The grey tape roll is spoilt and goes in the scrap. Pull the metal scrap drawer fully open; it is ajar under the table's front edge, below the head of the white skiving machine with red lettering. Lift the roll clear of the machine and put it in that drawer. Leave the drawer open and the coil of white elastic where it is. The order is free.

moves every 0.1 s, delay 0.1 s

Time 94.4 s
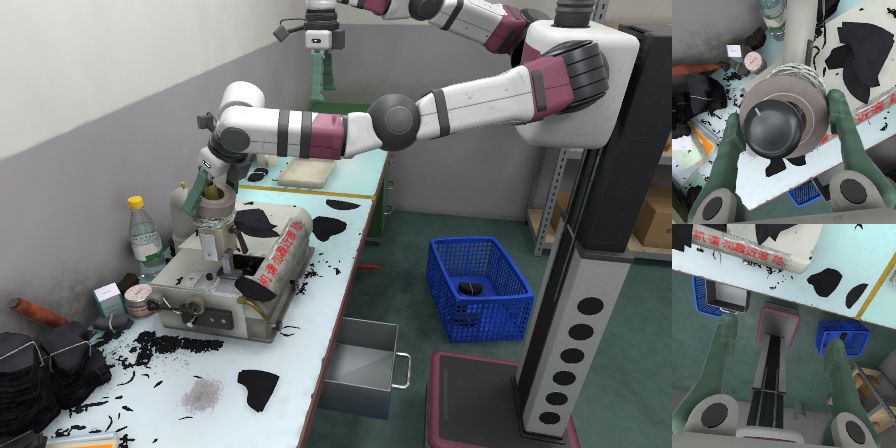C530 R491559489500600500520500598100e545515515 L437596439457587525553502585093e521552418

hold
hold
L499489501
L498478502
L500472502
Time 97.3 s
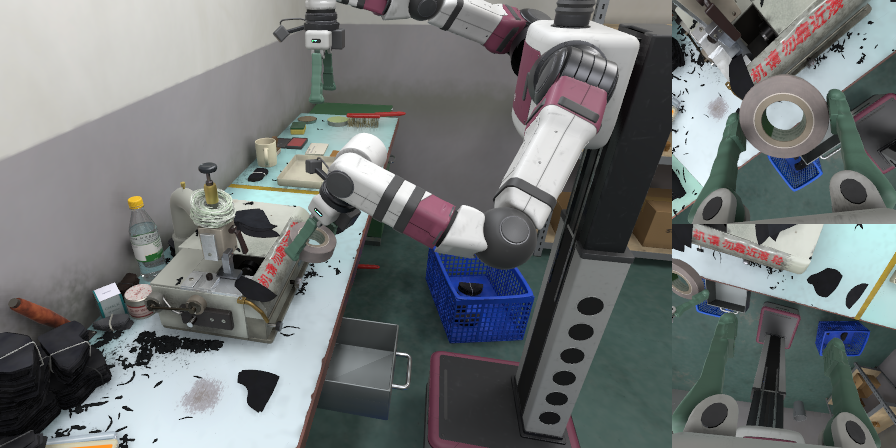C530 R491559489500600500520500598100e545515515 L488618426459588525560505580093e561585383

L528545494499499498500
L528545494499498498500
L528545494498497497500
L528546494498497497500
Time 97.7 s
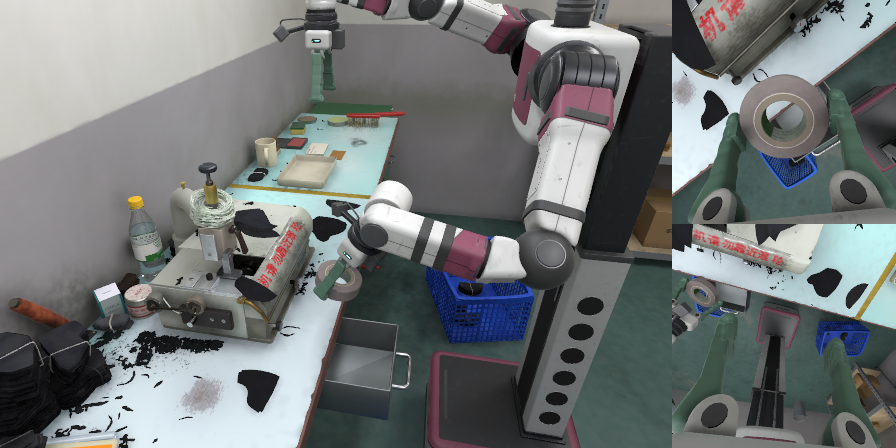C530 R491559489500600500520500598100e545515515 L499636423461589523558505581093e572592383

L526547494497497496500
L521548495496497495500
L516549496496496494500
L509547498497494494500
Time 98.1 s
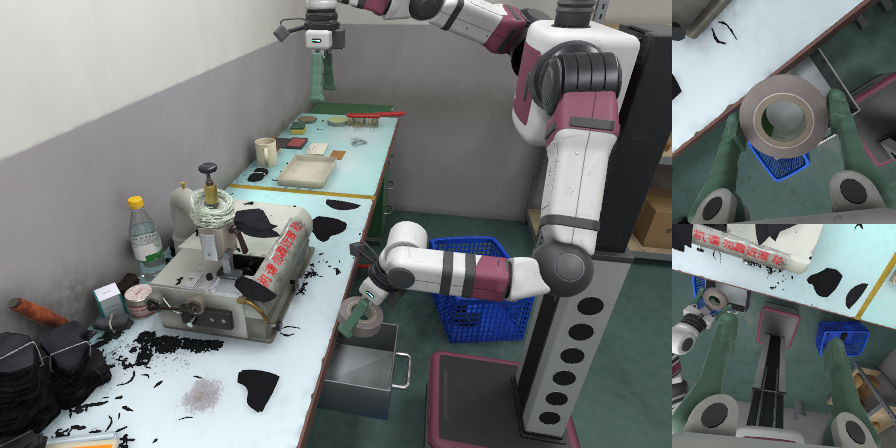C530 R491559489500600500520500598100e545515515 L510658421465592517555505584093e583600388

L503544499497491494500
L500542499498489493500
L499541500499487493500
L500539500500487493500
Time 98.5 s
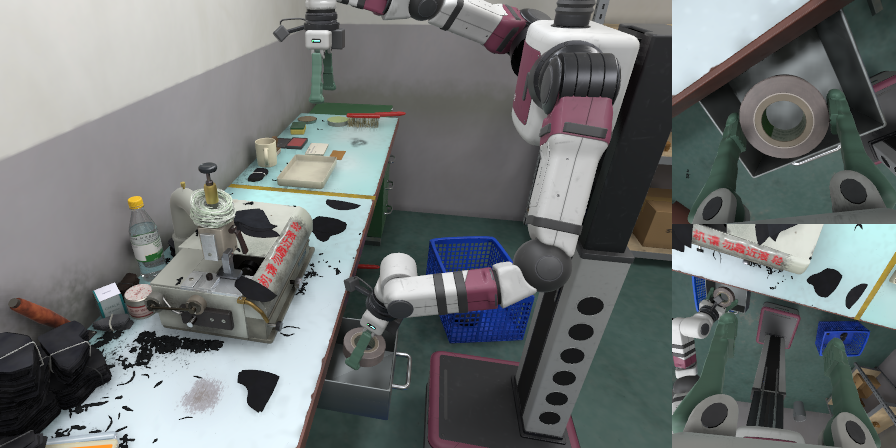C530 R491559489500600500520500598100e545515515 L511680420474596509540502592093e580606401

L500535500500489494500
L500527500499493496500
L501520500499497498500
L501516499
